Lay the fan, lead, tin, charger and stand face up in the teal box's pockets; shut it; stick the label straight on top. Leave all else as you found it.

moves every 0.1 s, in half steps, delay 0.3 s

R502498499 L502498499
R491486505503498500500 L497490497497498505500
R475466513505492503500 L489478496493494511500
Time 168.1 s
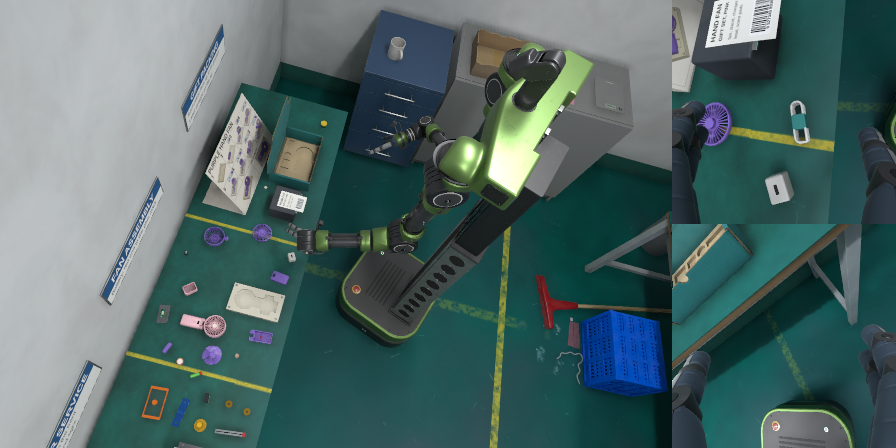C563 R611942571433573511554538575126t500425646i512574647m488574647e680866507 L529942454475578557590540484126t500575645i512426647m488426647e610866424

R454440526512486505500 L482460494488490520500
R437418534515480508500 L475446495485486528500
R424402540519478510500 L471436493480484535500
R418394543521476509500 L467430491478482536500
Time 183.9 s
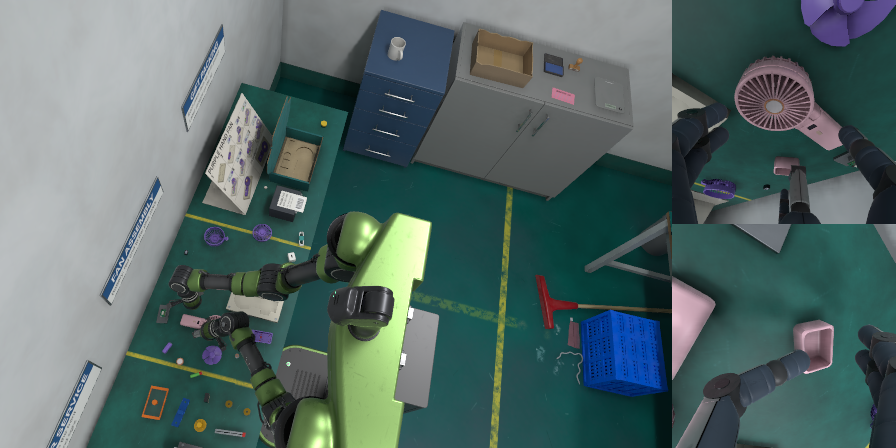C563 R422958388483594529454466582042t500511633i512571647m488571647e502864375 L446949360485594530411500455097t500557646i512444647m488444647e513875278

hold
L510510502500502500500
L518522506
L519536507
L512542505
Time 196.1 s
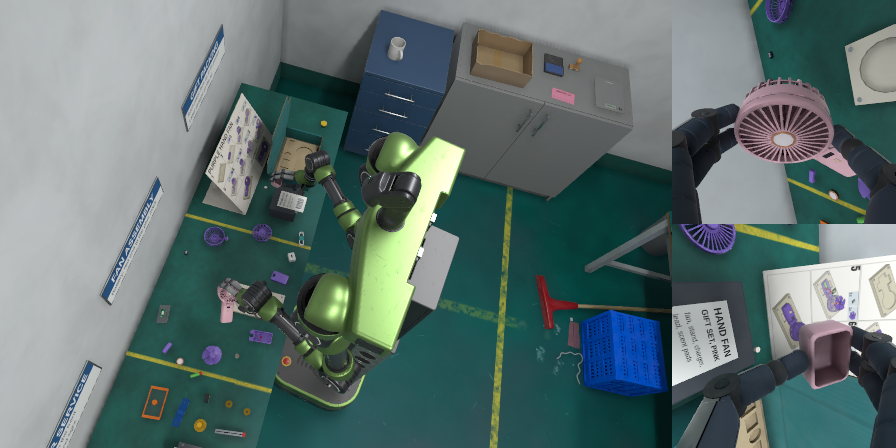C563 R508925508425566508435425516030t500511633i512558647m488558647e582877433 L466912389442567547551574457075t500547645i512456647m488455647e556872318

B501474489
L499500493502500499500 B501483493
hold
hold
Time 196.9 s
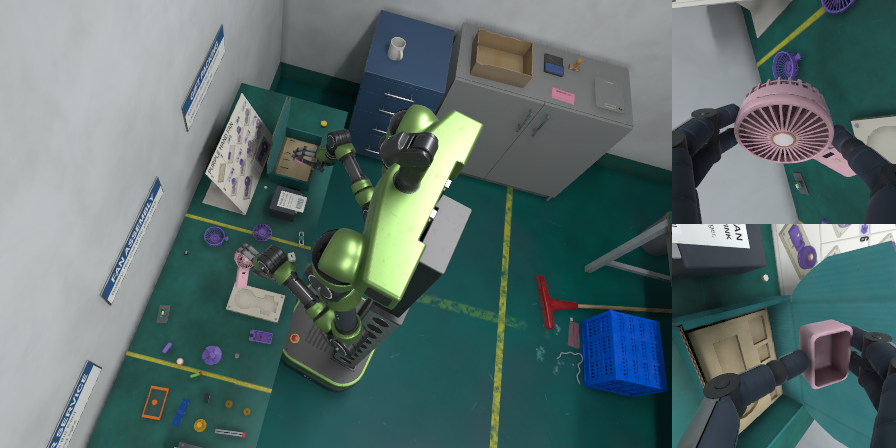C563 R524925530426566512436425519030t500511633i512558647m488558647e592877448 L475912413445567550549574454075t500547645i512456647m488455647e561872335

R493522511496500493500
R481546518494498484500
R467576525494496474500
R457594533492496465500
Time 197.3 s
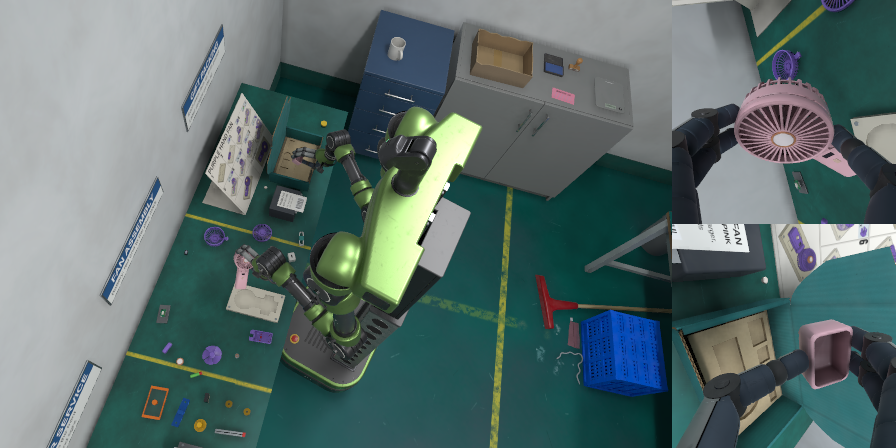C563 R524925530426566512436425519030t500511633i512558647m488558647e591877449 L475912413445567550549574454075t500547645i512456647m488455647e560872335

R453604534491496461500
R454604536491496458500
R461600528491496461500
R467590520492498465500
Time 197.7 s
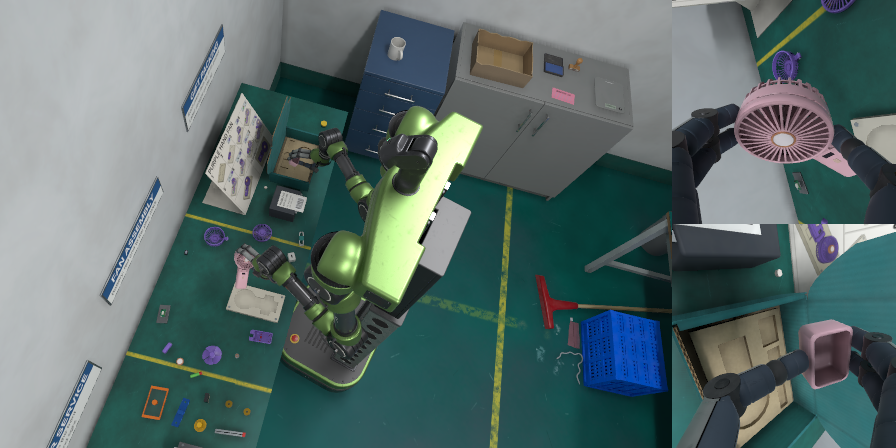C563 R519936534436576508426436521030t500511633i512558647m488558647e585876461 L475912413445567550549574454075t500547645i512456647m488455647e560872335

R475582511495498475500
R483570504497500484500
R490548501
R494526500500500497500
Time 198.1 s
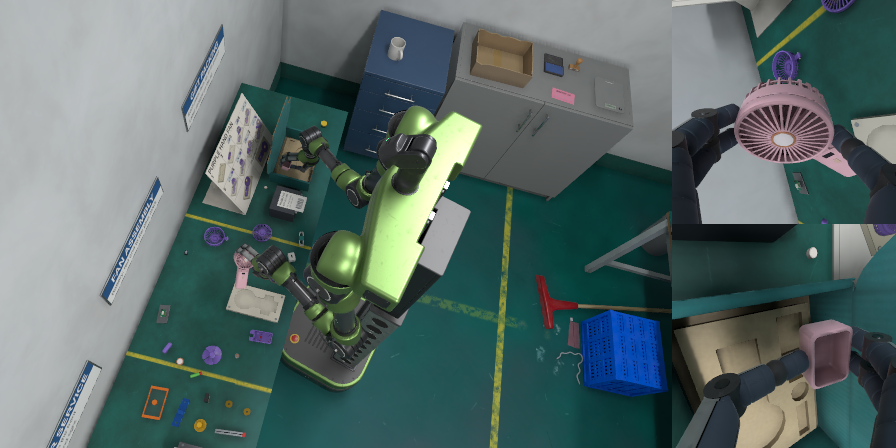C563 R513951538451587503416451522030t500511633i512558647m488558647e576874472 L475912413445567550549574454075t500547645i512456647m488455647e560872335

hold
hold
hold
hold
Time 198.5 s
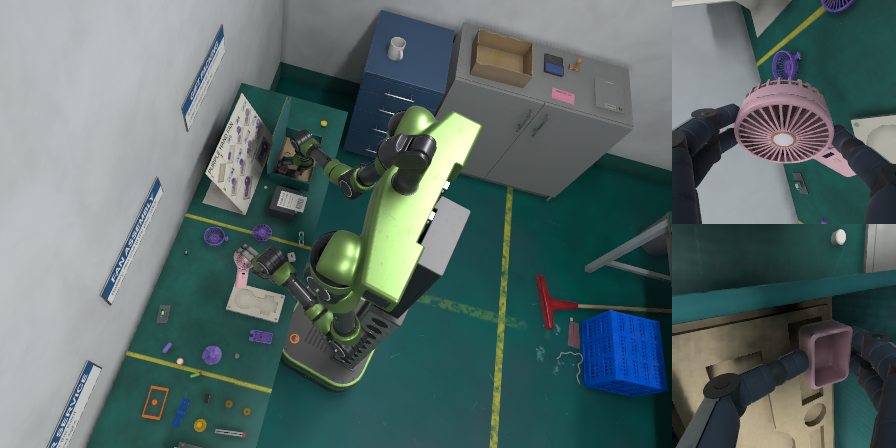C563 R511960539457590502412457523030t500511633i512558647m488558647e570871478 L475912413445567550549574454075t500547645i512456647m488455647e560872335

R502500499
R502504499
R502506499
R503508500
R504508502
R507508502
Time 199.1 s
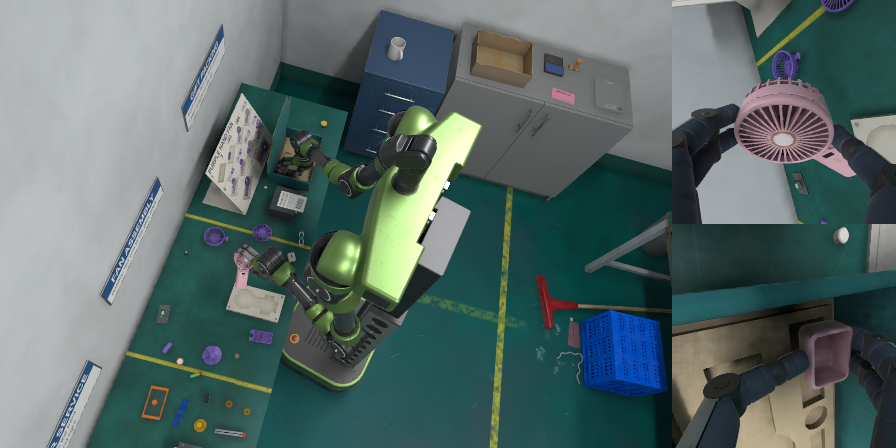C563 R511961539457590502412457523030t500511633i512558647m488558647e569871478 L475912413445567550549574454075t500547645i512456647m488455647e560872335

R507508502500500497500
R504506499502500490500
R502506499507500484500
R497504497510500478500
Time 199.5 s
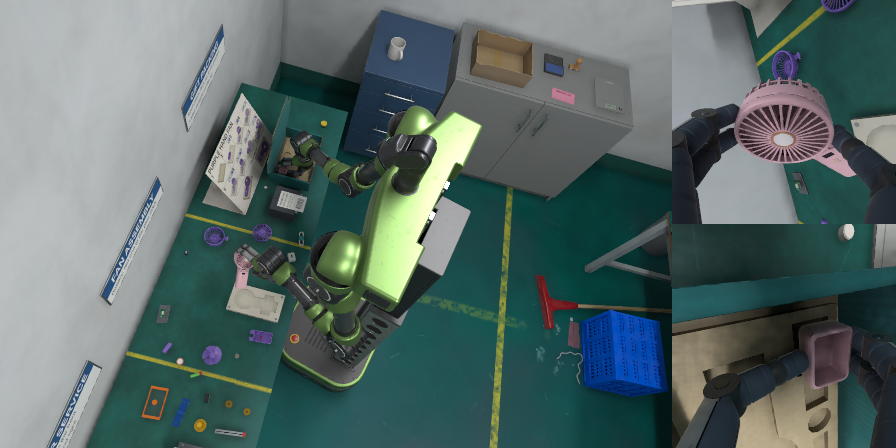C563 R511963539457590502412457523030t500511633i512558647m488558647e569871479 L475912413445567550549574454075t500547645i512456647m488455647e560872335

R497502497509500479500
R497500497
hold
hold
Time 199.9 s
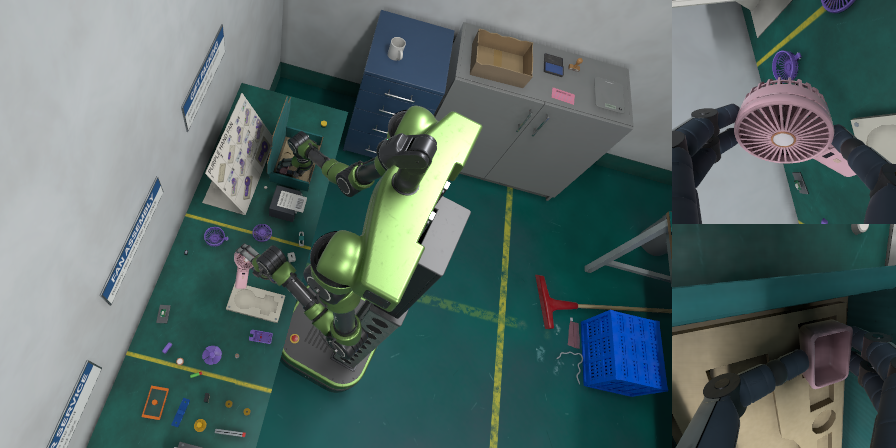C563 R512964539463593504410463522030t500511633i512558647m488558647e567870480 L475912413445567550549574454075t500547645i512456647m488455647e560872335

R502500499
hold
hold
Rt500501500i500503500m500503500
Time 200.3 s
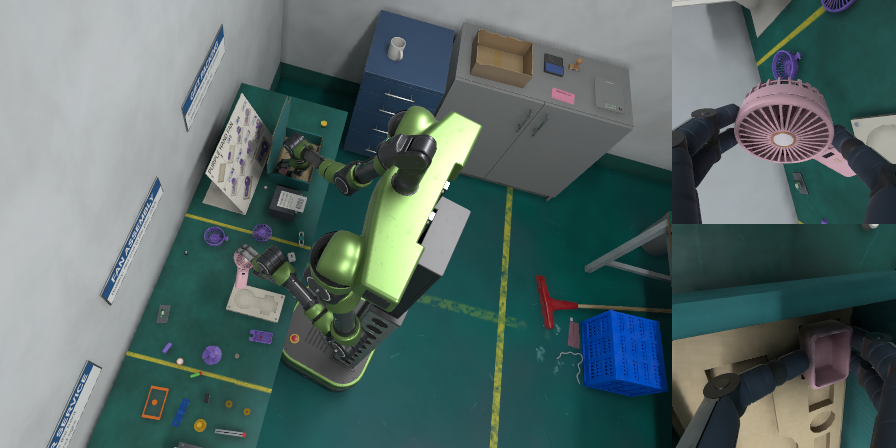C563 R511964539468595506408468521030t500512633i512558647m488558647e565870480 L475912413445567550549574454075t500547645i512456647m488455647e560872335

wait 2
Ri500501501m500500501
Ri500499501
hold
Ri500501500m500499501
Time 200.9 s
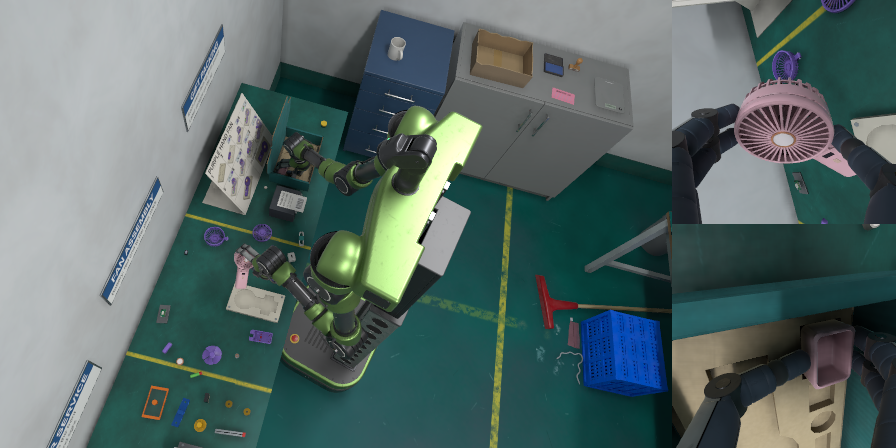C563 R512964539468595506408468521033t500512633i512563647m488562647e565870480 L475912413445567550549574454075t500547645i512456647m488455647e560872335

Ri500502500m500500501
Ri500503500m500501501
Ri500503500m500503500
Rm500504499
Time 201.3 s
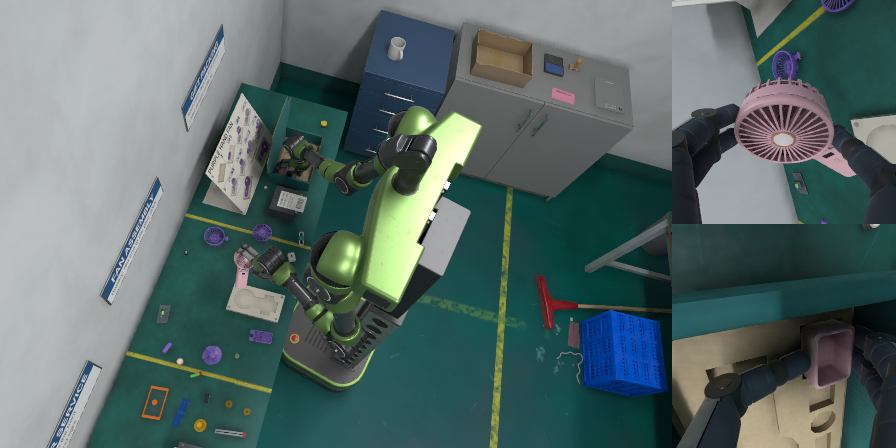C563 R512964539468595506408468521034t500512633i512564647m488563648e565870480 L475912413445567550549574454075t500547645i512456647m488455647e560872335

Rm500503499
Rm500501499
hold
R502494499
R507470496
R515442490501500504500
R522414471504496515500
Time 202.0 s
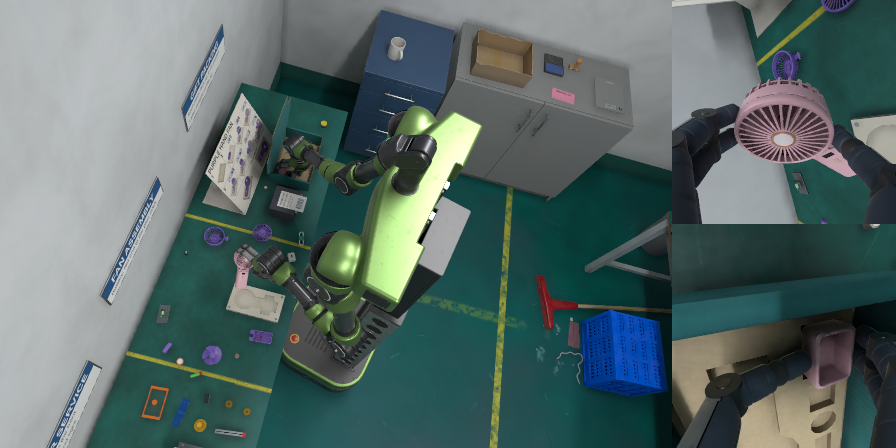C563 R512964539468595506408468521037t500513633i512567647m488566647e565870480 L475912413445567550549574454075t500547645i512456647m488455647e560872335

R527398446508490528500
R529402413507486536500m500501500
R530416386505482537500i500501500
R524440367504482533500
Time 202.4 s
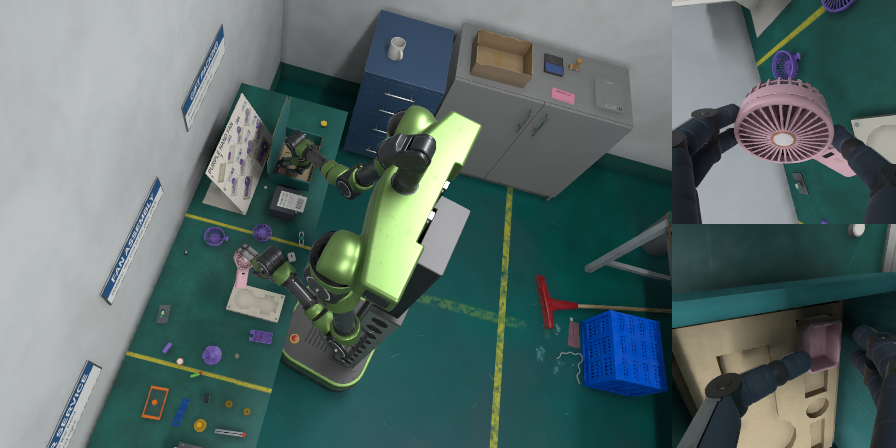C563 R513957538466594507408466520037t500513633i512567647m488566647e570872476 L475912413445567550549574454075t500547645i512456647m488455647e560872335

R520462355503480529500
R513480351502480522500
R512492349501480517500
R513500348501480510500
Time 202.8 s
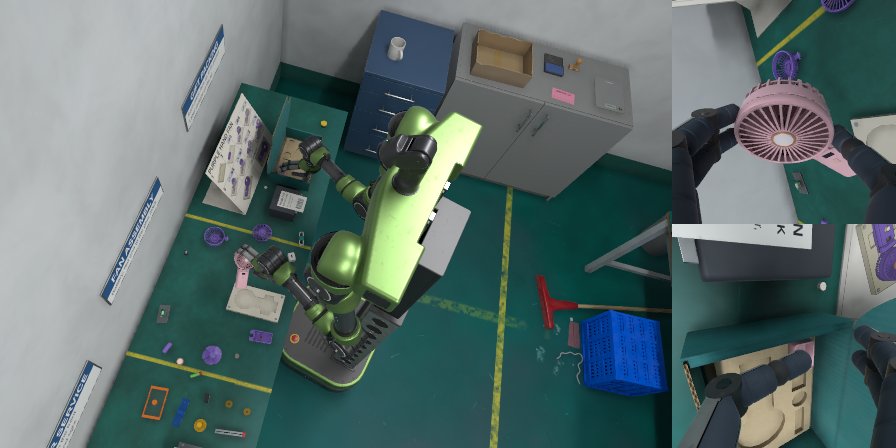C563 R517944523450586507415449512038t500513633i512567647m488567647e586877457 L475912413445567550549574454075t500547645i512456647m488455647e560872335

R515506349500480506500
R517510350500480500500
R519512351499480496500
R523516353499480490500
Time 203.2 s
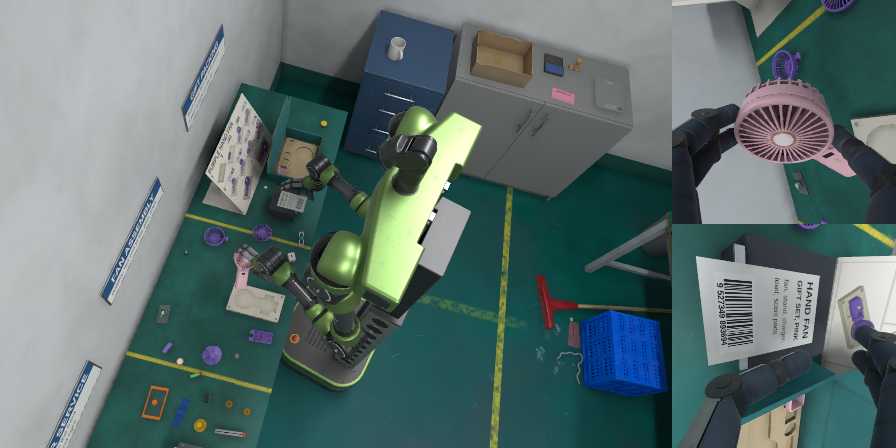C563 R518942497441581501419441501038t500513633i512568647m488568647e605874441 L475912413445567550549574454075t500547645i512456647m488455647e560872335

R524522354501480486500
R524530357502478480500
R523538363502478475500
R521546373502480472500
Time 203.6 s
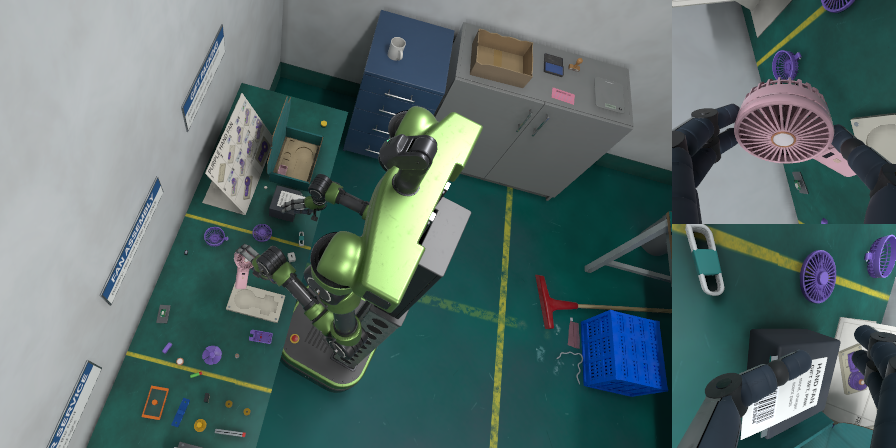C563 R521944474443582496418443493038t500513633i512568647m488568647e618872443 L475912413445567550549574454075t500547645i512456647m488455647e560872335

R517552386504482471500
R513552403504484473500
R510548421505488478500
R506532448503492485500
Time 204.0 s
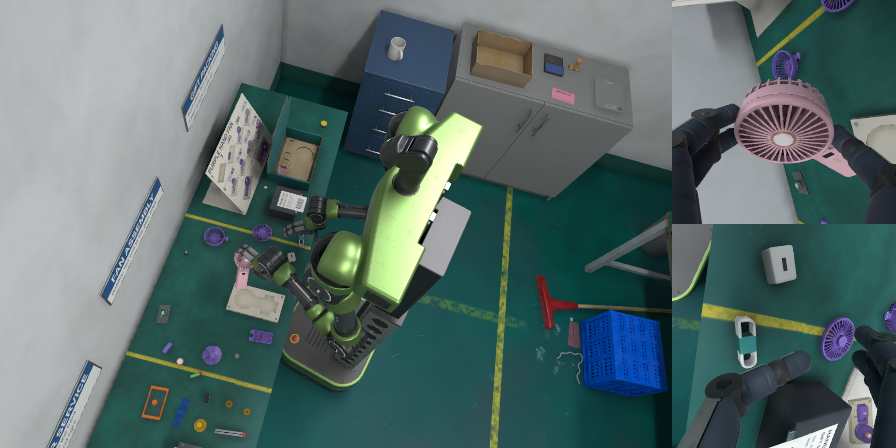C563 R524949455453588492414453484038t500513633i512568647m488568647e619872452 L475912413445567550549574454075t500547645i512456647m488455647e560872335

R504518471
hold
hold
hold
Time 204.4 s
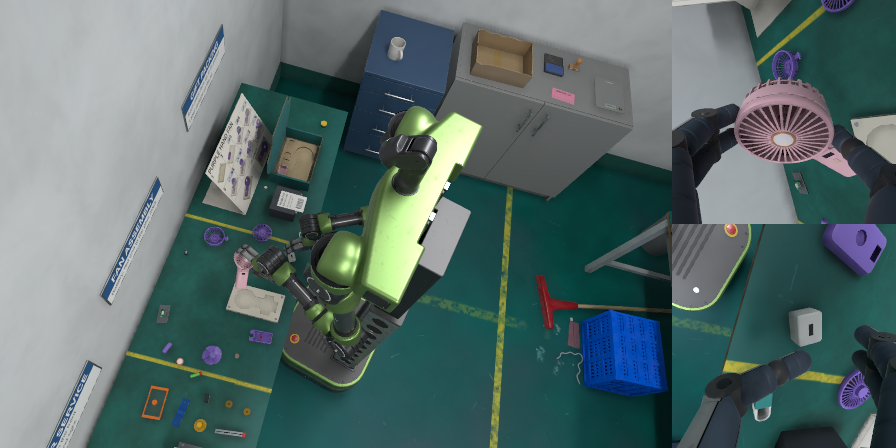C563 R526957441466594492410465476038t500513633i512568647m488567647e610874458 L475912413445567550549574454075t500547645i512456647m488455647e560872335

hold
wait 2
R500500500
hold
R500500500
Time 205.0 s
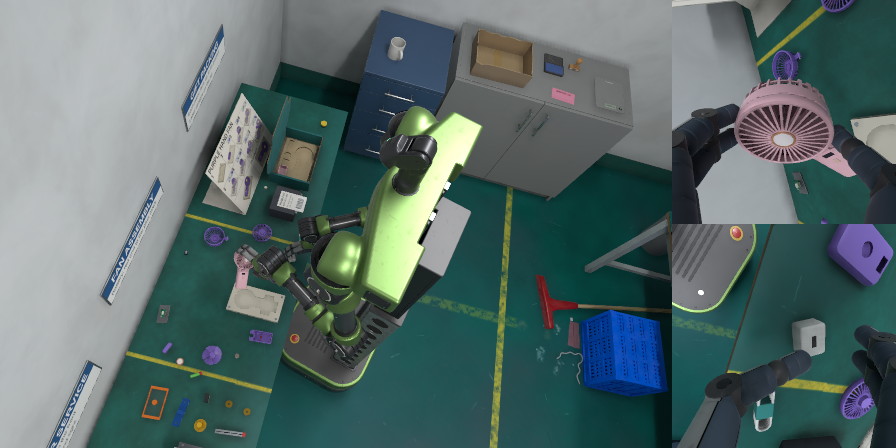C563 R526958440467594491409466476038t500513633i512568647m488567647e610874458 L475912413445567550549574454075t500547645i512456647m488455647e560872335

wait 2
R499520498
R495540497
R492548496
R492542496
R493528498
hold
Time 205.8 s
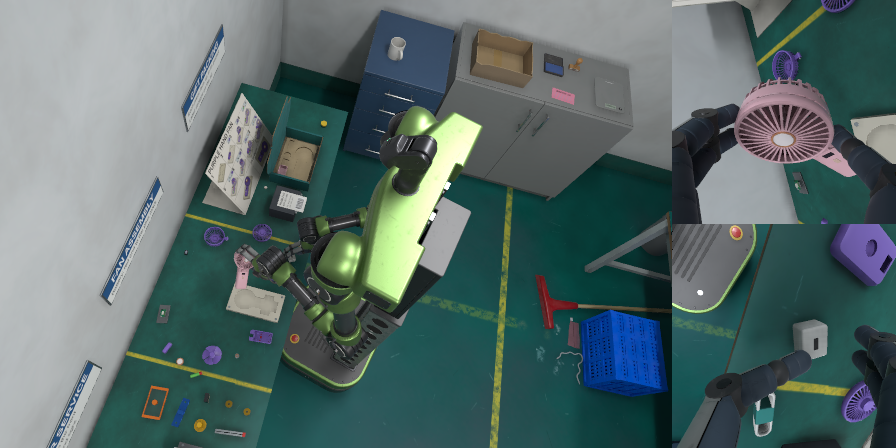C563 R526961440467594491409466476038t500513633i512568647m488567647e608875457 L475912413445567550549574454075t500547645i512456647m488455647e560872335

R500506500
hold
hold
Ri500500499m500498500
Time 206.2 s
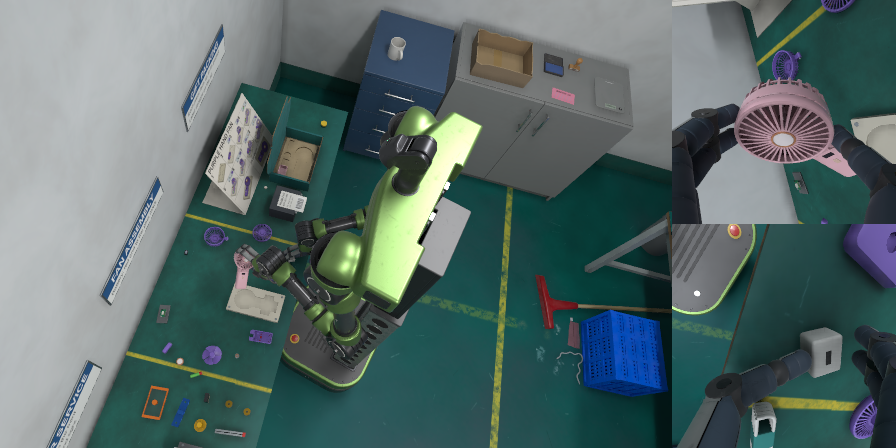C563 R525965439467594491409466476038t500513633i512568647m488567647e606875457 L475912413445567550549574454075t500547645i512456647m488455647e560872335

Ri500492502m500492502
Rm500492502
Ri500492502m500492502
Ri500494501m500493501
hold
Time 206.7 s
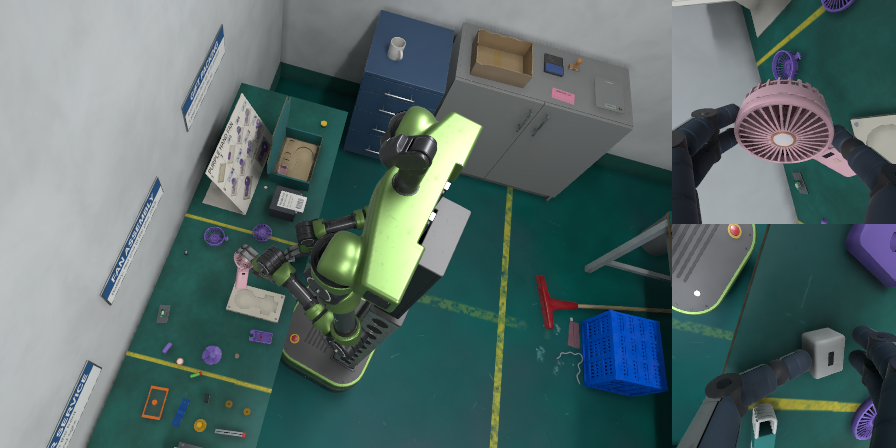C563 R525966440467594491409466476034t500513633i512564648m488563648e606875457 L475912413445567550549574454075t500547645i512456647m488455647e560872335

Ri500497500m500496500
Ri500497500m500497500
Ri500497500m500497500
Ri500497500m500497500
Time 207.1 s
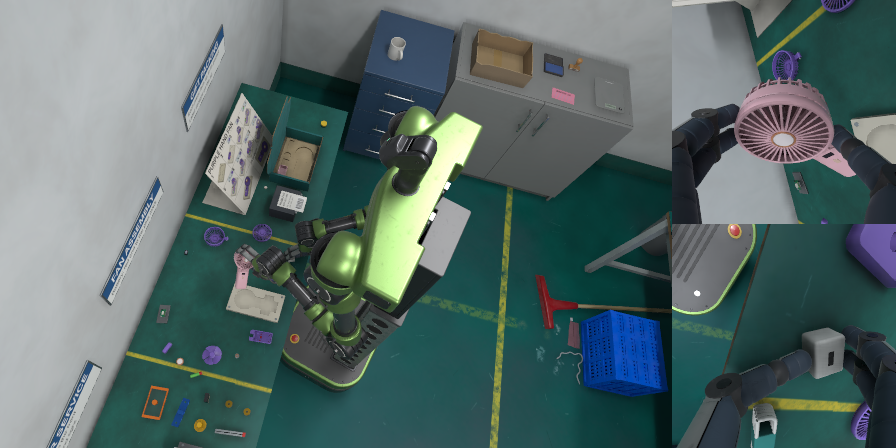C563 R525966440467594491409466476026t500513633i512557649m488555649e606875457 L475912413445567550549574454075t500547645i512456647m488455647e560872335

Ri500497500m500497500
Rm500497500
Ri500497500m500496500
Rm500497500
Ri500498500
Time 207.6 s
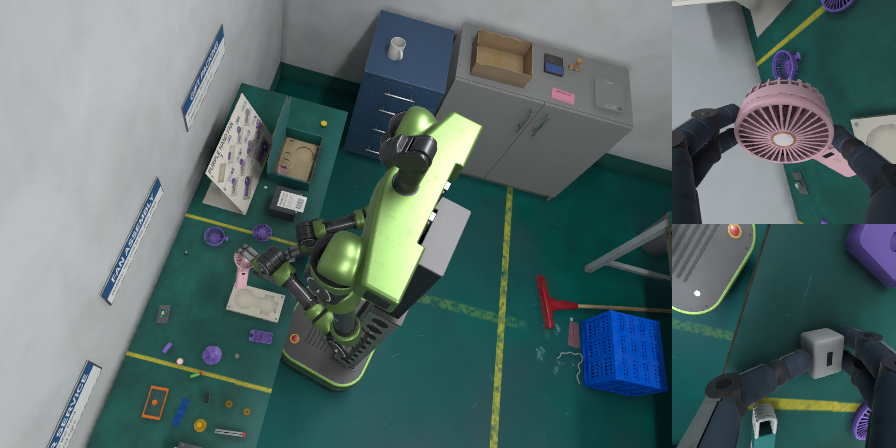C563 R525966440467594491409466476024t500512633i512554649m488553649e606875457 L475912413445567550549574454075t500547645i512456647m488455647e560872335

Ri500497500m500496500
hold
Ri500498500
Rm500497500
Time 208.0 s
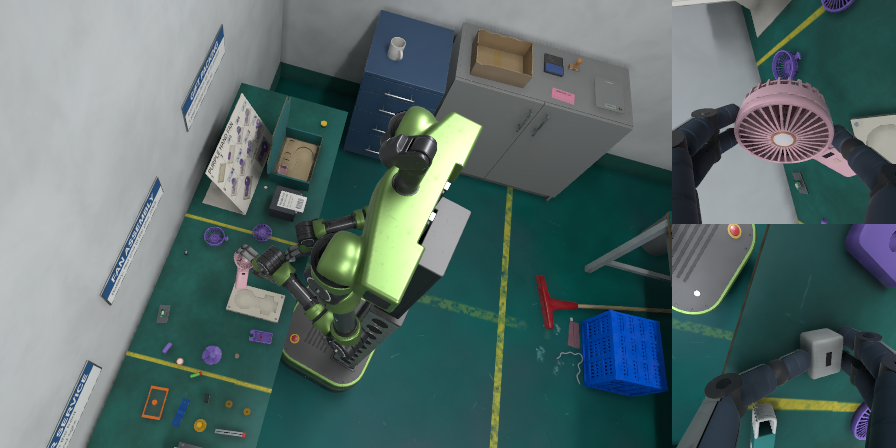C563 R525966440467594491409466476023t500512633i512553649m488552649e606875457 L475912413445567550549574454075t500547645i512456647m488455647e560872335

hold
hold
hold
hold
hold
Ri500497500m500496500
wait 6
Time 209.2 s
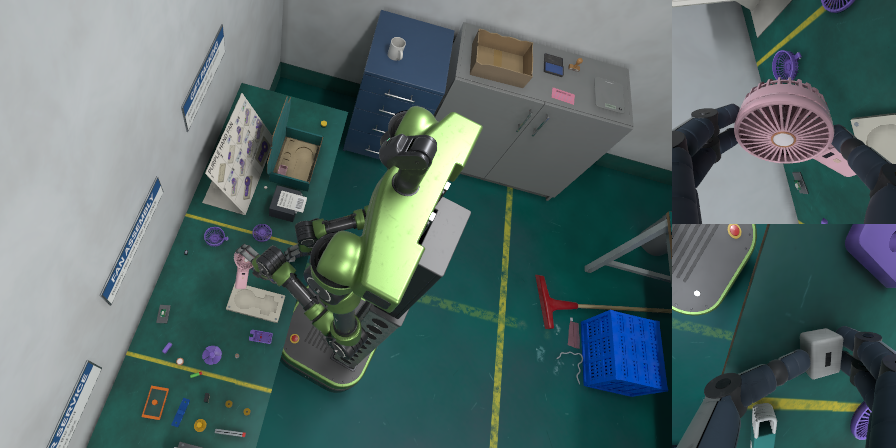C563 R525966440467594491409466476022t500512633i512552649m488551648e606875457 L475912413445567550549574454075t500547645i512456647m488455647e560872335

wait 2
R501472502
R501442507500500503500
R496416529496504511500
R492404556494506521500
R487410587492512528500
R484422608492514531500
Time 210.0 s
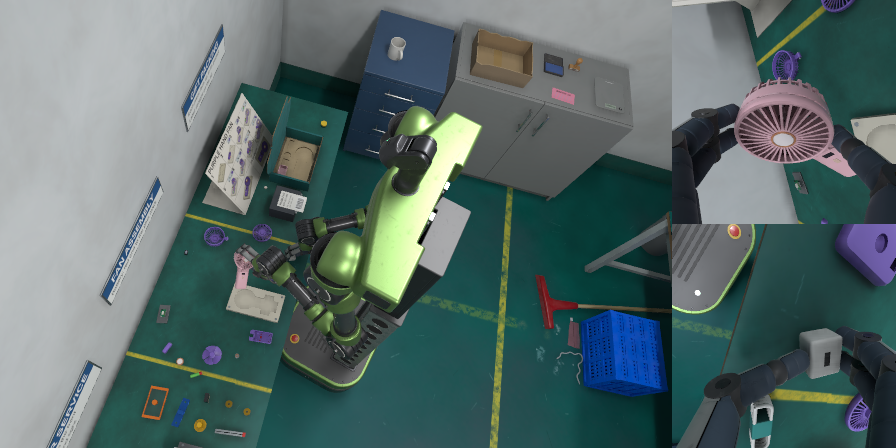C563 R524959441465593491410464476022t500511634i512552649m488551648e609875457 L475912413445567550549574454075t500547645i512456647m488455647e560872335

R481440623493516532500
R480454632494516531500
R480466637496516527500
R478476641497518524500
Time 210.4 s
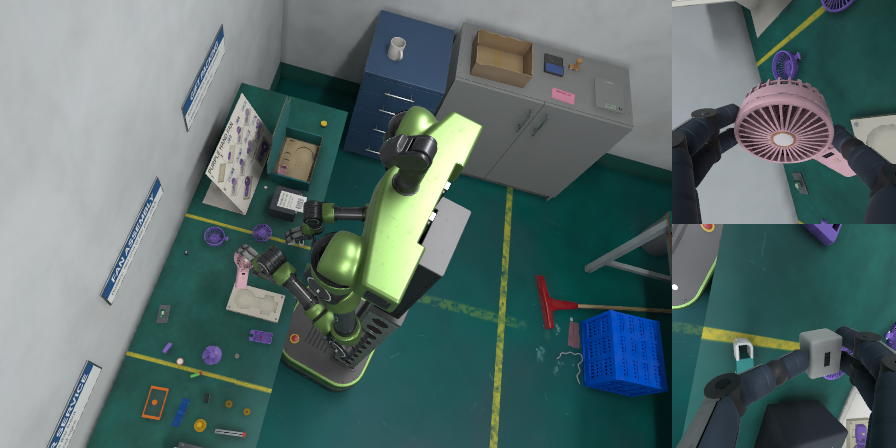C563 R522946456451587489415450484022t500511634i512552649m488551648e618872451 L475912413445567550549574454075t500547645i512456647m488455647e560872335

R479484643497518518500
R483492645497518515500
R487496647499518511500
R492500645499518508500
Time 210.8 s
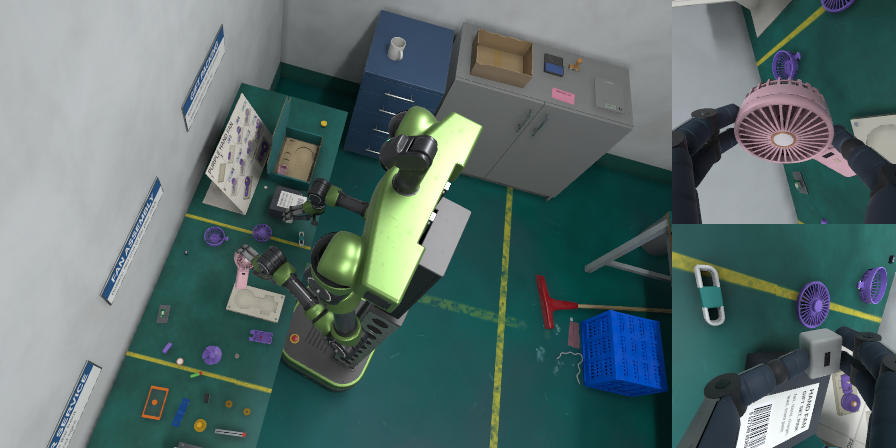C563 R518942477440579491421439493022t500511634i512552649m488551648e613873441 L475912413445567550549574454075t500547645i512456647m488455647e560872335

R494502646500518503500
R497504646499518498500
R500506646499518496500
R500510646499516493500
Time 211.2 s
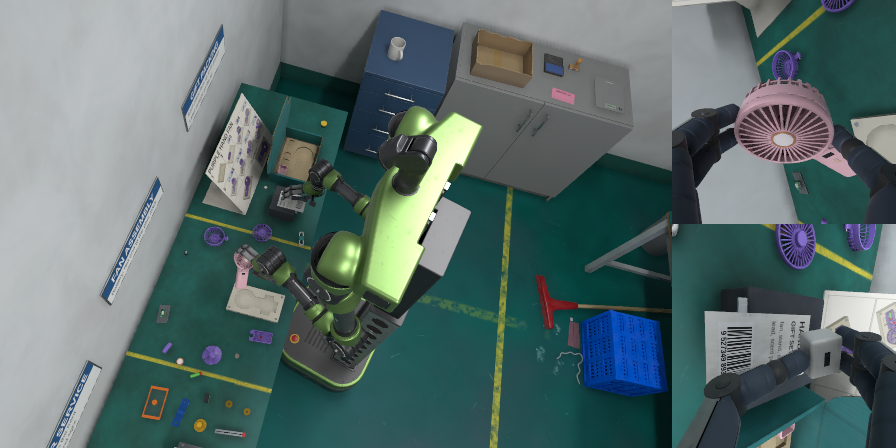C563 R516941500435576496424435501022t500511634i512552649m488551648e600875443 L475912413445567550549574454075t500547645i512456647m488455647e560872335

R500514643497516490500
R499520642496514485500
R496528639495514481500
R494536633494512477500
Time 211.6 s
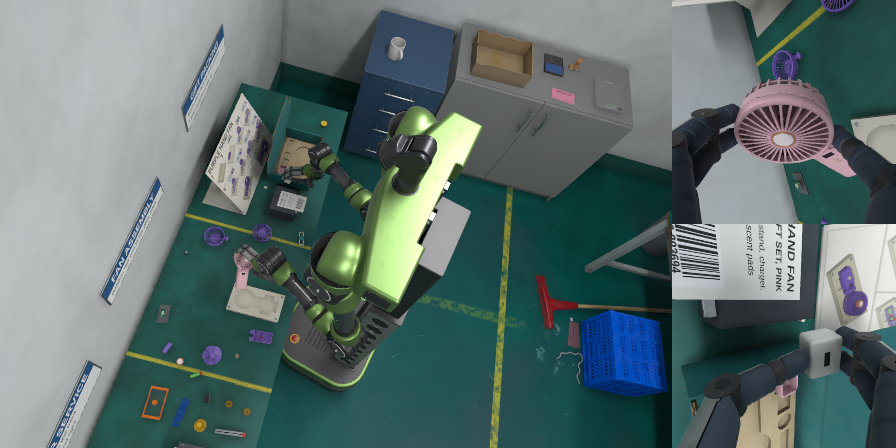C563 R515943523437577500423437508022t500511634i512552649m488551648e588877455 L475912413445567550549574454075t500547645i512456647m488455647e560872335

R493548616492510475500
R490558594491506476500
R490566563492504481500
R488564536
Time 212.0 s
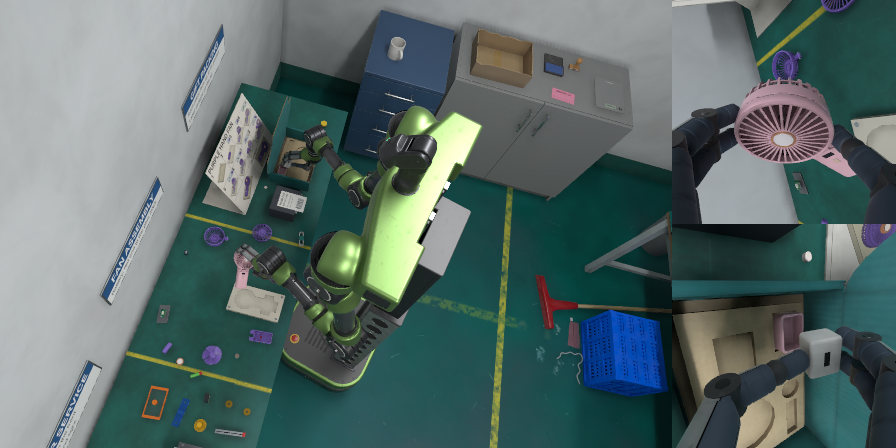C563 R515949544445584501417446516022t500511634i512552649m488551648e575873475 L475912413445567550549574454075t500547645i512456647m488455647e560872335

R493548514
hold
hold
R500502497502500499500
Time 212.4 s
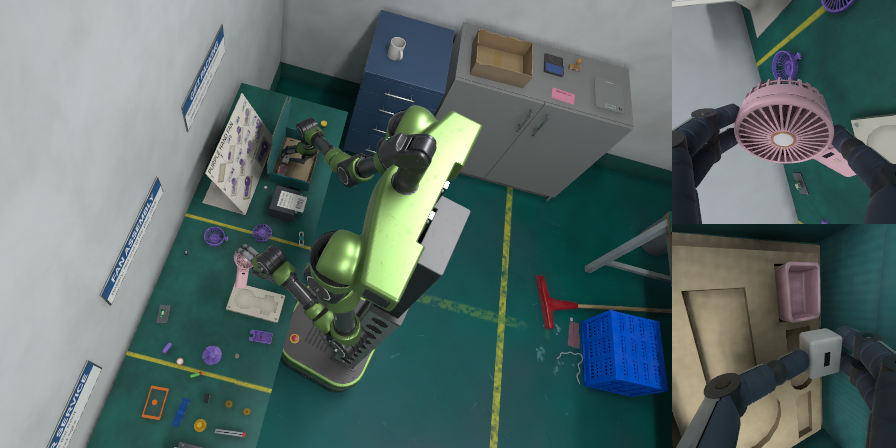C563 R513959552452588498414454519022t500511634i512552649m488551648e566867489 L475912413445567550549574454075t500547645i512456647m488455647e560872335

hold
hold
hold
R500500500
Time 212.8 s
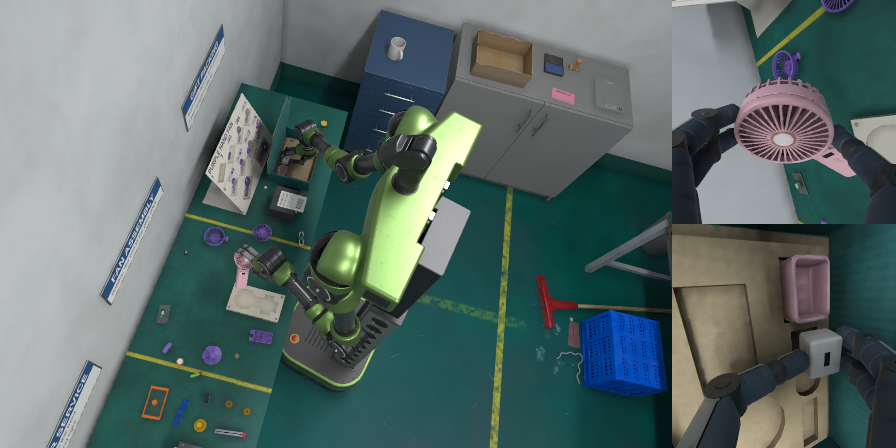C563 R513961552453588499413454519022t500511634i512552649m488551648e566866490 L475912413445567550549574454075t500547645i512456647m488455647e560872335

R501502502500500497500
R503504500
R503506500
R506506500
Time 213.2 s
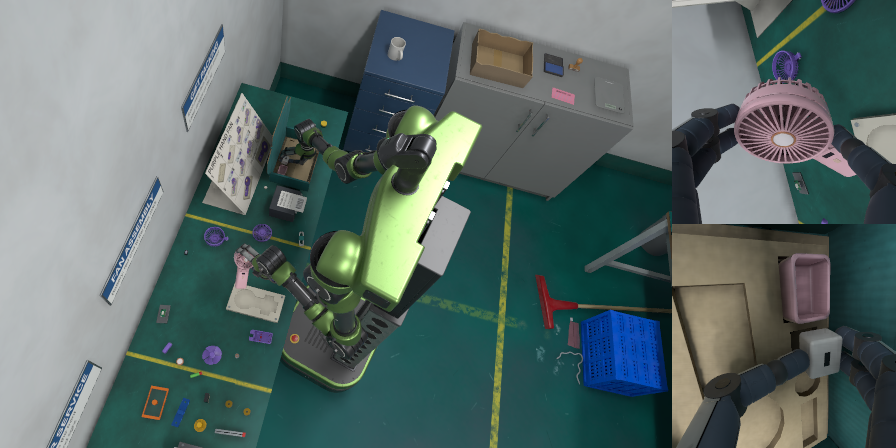C563 R513961553453588499413454519022t500511634i512552649m488551648e565866491 L475912413445567550549574454075t500547645i512456647m488455647e560872335

R507506502
R506508500503500495500
R503506500507500486500
R497504497513500478500
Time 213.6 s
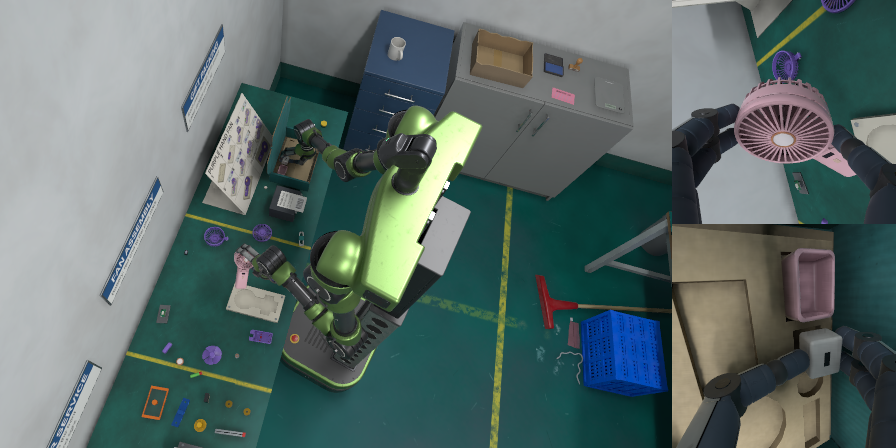C563 R513962553454589499413455519022t500511634i512552649m488551648e564865492 L475912413445567550549574454075t500547645i512456647m488455647e560872335

R496504495515500474500
R496502495513500478500
hold
hold
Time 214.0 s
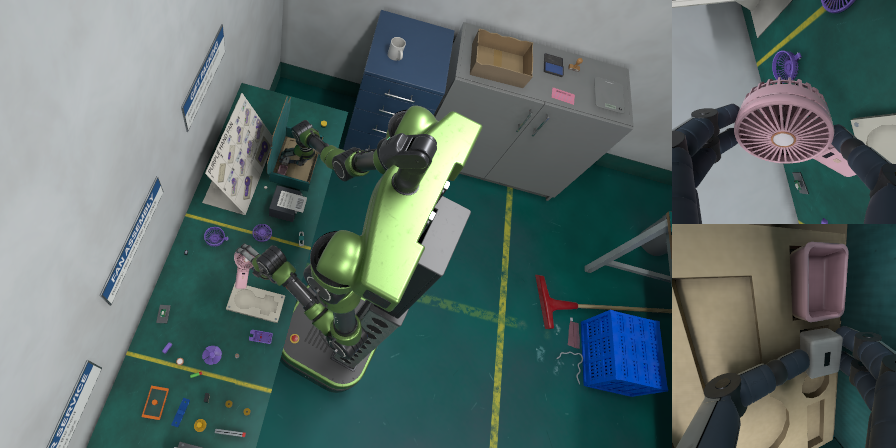C563 R513963553462593504409462517022t500511634i512552649m488550648e562864492 L475912413445567550549574454075t500547645i512456647m488455647e560872335

hold
hold
Rt500500499i500505499m500506499
Ri500508499m500508499
